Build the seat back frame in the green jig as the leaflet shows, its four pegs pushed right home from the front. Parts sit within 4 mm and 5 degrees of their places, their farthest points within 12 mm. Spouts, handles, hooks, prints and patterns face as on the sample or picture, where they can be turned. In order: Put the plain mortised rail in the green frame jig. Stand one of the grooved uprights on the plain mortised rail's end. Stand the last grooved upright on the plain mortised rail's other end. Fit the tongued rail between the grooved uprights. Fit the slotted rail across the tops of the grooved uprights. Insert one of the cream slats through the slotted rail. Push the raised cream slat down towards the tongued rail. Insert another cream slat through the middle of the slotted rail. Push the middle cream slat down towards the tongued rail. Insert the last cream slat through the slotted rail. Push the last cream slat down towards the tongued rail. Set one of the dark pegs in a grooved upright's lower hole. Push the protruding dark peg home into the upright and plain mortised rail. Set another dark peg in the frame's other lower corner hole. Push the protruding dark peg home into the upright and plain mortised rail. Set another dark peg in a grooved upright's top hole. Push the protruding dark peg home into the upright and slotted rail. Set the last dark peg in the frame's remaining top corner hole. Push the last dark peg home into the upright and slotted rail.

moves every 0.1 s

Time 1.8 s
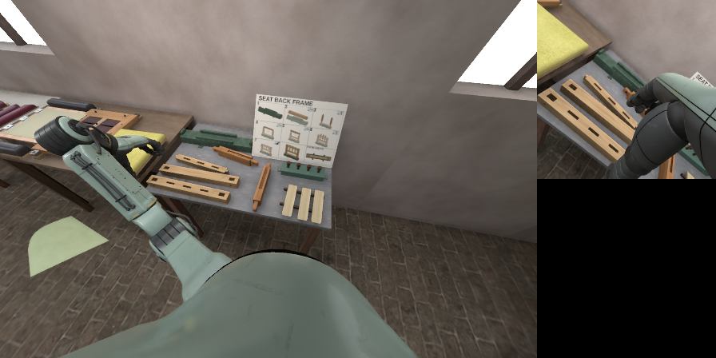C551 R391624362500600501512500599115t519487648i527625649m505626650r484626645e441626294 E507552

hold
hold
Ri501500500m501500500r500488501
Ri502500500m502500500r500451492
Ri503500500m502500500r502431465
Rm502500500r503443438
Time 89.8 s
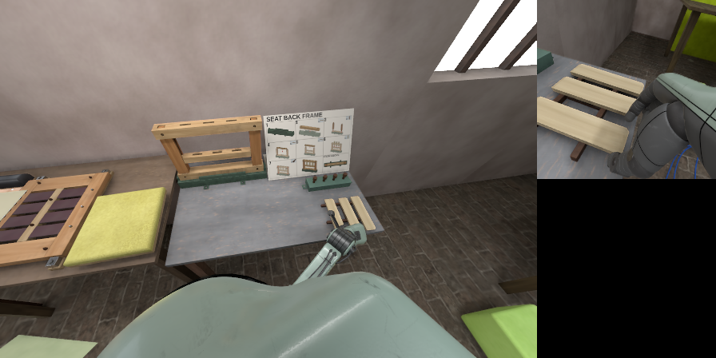C550 R592700339495591542599499513036t519518648i520594650m508552590r487548580e506669248 E460550

R500514501
R500507501
R500502500
hold
R500500499500500501500
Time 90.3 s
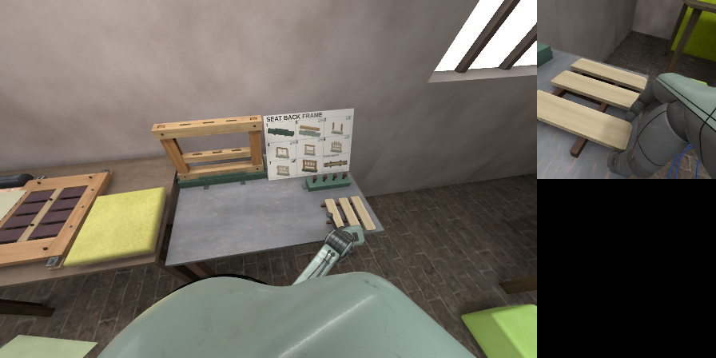C550 R592704339495591542599499512036t519518648i520594650m508552590r487548580e505669248 E460550

hold
R500499500500500500500
Rt500502500i500498500
Rt500505500i500495500
R500500500t500508500i500492500
Rt500509500i500495500
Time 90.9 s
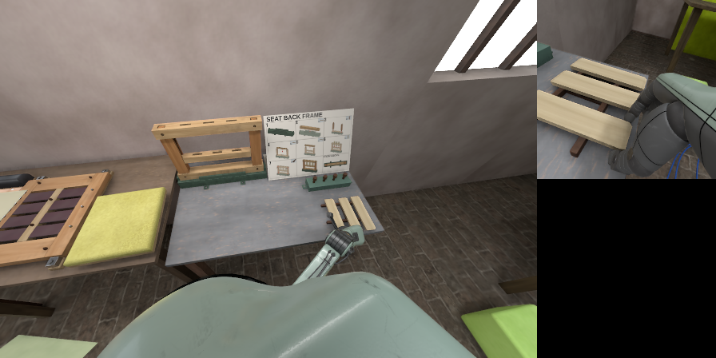C550 R592703339495591542599500513029t520522649i520589650m508552590r487548580e505669248 E460550

Rt500503500i500495500
Rt500502499i500495499
Rt501512498i502484497m500500497r500500497
Rt502524495i503476494m500499496r500500496
R500499500t503527493i504474493m500500496
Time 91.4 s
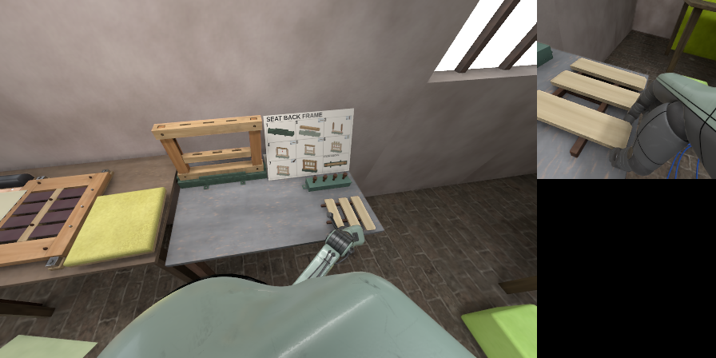C550 R592704339495591542599500513024t520525649i520586650m508552587r487549577e505669248 E460550

R500494500t502529493i504473493m500500496r500500497
R500488500m500500496r500500497
R497485501500496499500i504472492m500500496r500500497
R494484502500492498500m500500496r500501497
R487480503500489497500t503527493m500500496r500501497
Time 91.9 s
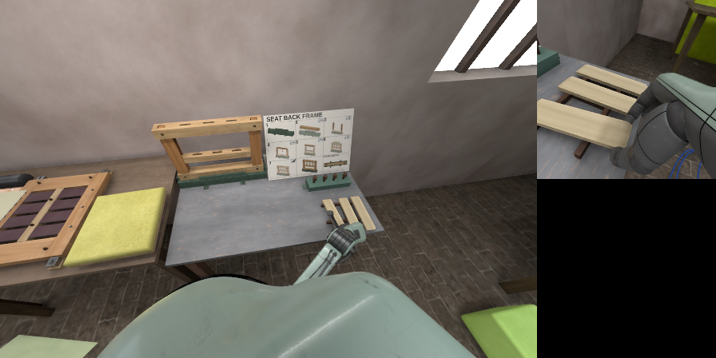C550 R591698339494591542598498518024t519526649i520586650m508552581r487549572e506669248 E460550

R480477504501487495500
R473474506502485494500i504473492m500501497r500501497
R468472508502484494500
R466471509503483494500
R464471510503482494500m500501499r500502499
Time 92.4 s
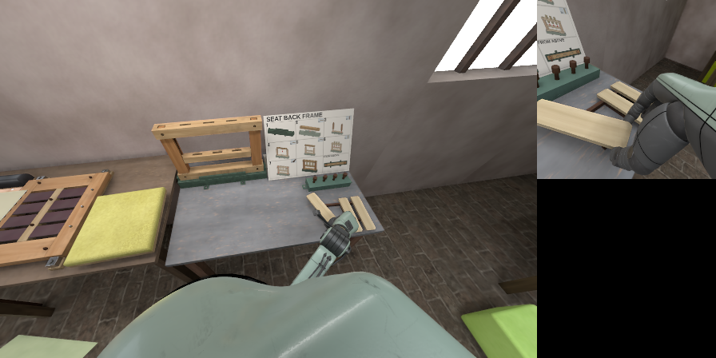C550 R576683343492590542589487544024t519526649i520586650m508553576r487550568e501670244 E460550

R464471511503483493500
R463472512504483492500
R462472512504483492500
R463471512504484492500
R463472512504484492500
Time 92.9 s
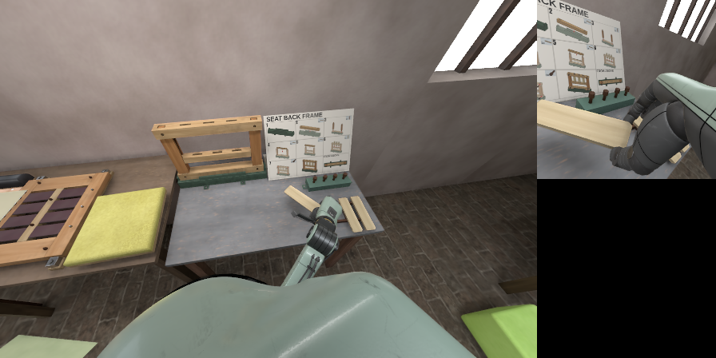C550 R556667349494589545567471568025t519526649i520586650m508554576r487552568e498670241 E460550

R462472513504484492500
R462471514504484491500
R462471514504484490500
R462471514504484490500
R462471515504485490500
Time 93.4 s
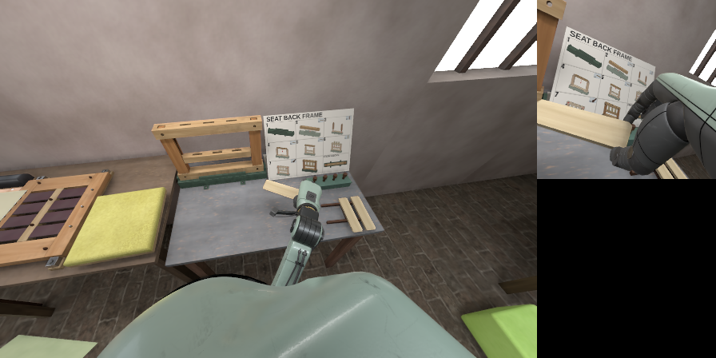C550 R535652356497587549538456581025t519526649i520586650m508554576r487552568e499670243 E460550

R462471515504485490500
R462471515505485490500
R463470516505486489500
R462470516504486489500
R462470516504486489500
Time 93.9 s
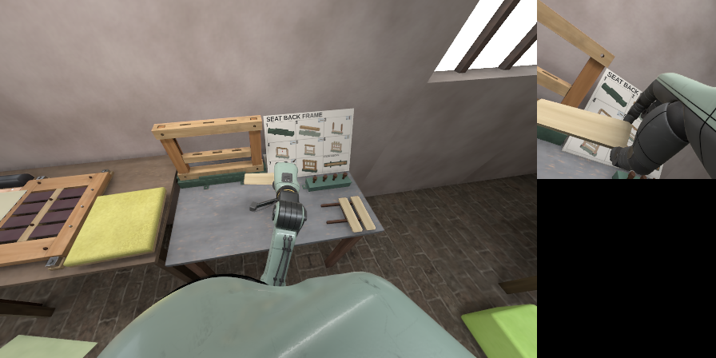C550 R515635365501583555504445583025t519526649i520586650m508554576r487552568e502669253 E460550

R462470516504486488500
R462470517504486488500
R462469517504486488500
R461469518504487488500
R461469518505487488500
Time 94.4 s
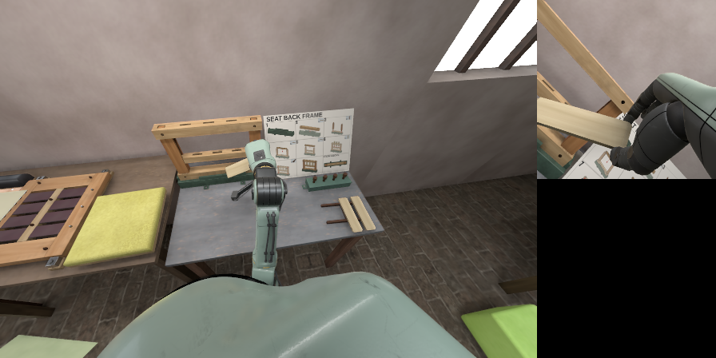C550 R494618374506578562470442576025t519526649i520586650m508554576r487552568e500664274 E460550

R461469518505487488500
R462468518504487488500
R462468519504487487500
R462469520504487487500
R461469520504488488500
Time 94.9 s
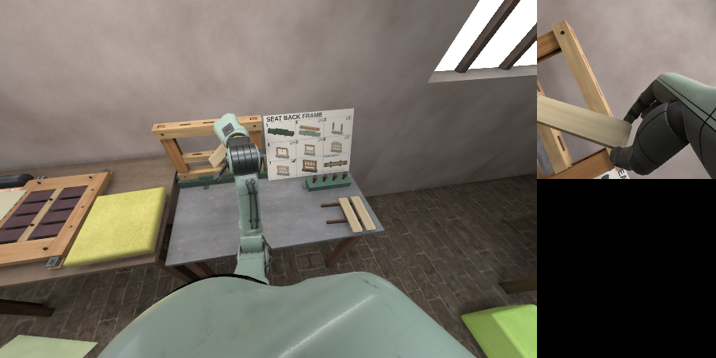C550 R472601385509571570439448560025t519526649i520586650m508554576r487552568e493653296 E460550

R461468519505488488500
R462468519505488488500
R463469520504488488500
R462469521504487488500
R462469522504487488500
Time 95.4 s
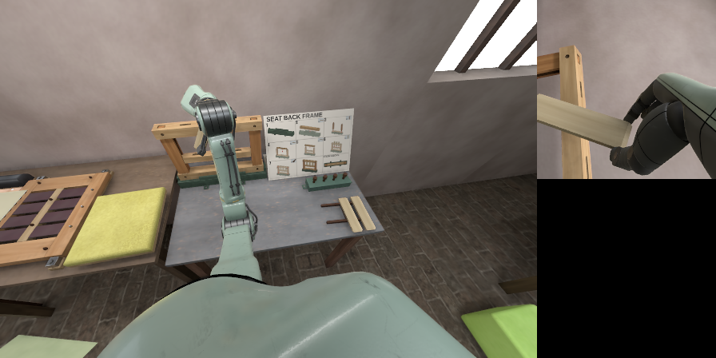C550 R451584396509563577417462540025t519526649i520586650m508554576r487552568e481636314 E460550

R463470522505488489500t504528492
R463470522505487489500
R462471523505486489500
R463473524505486489500
R464476524505486489500
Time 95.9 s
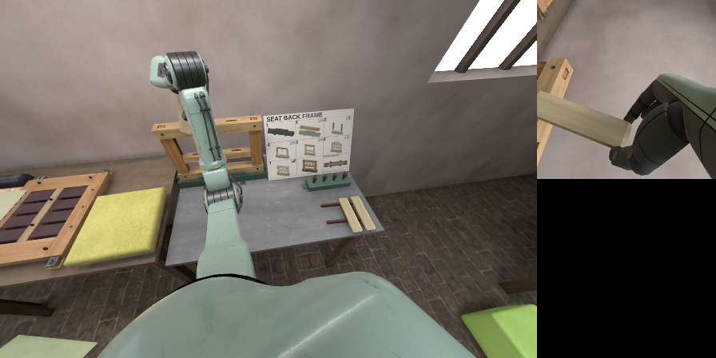C550 R430567409502555583403481516024t521526648i520586650m508554576r487552568e470616326 E460550

R466480523506486490500
R471487520507486492500
R478495516507487493500
R487503512506489495500
R493509508505491497500
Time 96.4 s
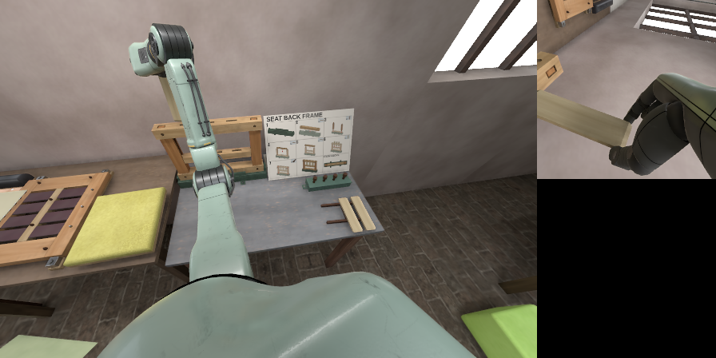C550 R415561419490546588401497491024t521526648i520586650m508554576r487552568e466604331 E460550

R497511504505494498500t501527493i504472492
R499509501504496498500
R500506500
hold
Rt501526493i504474493
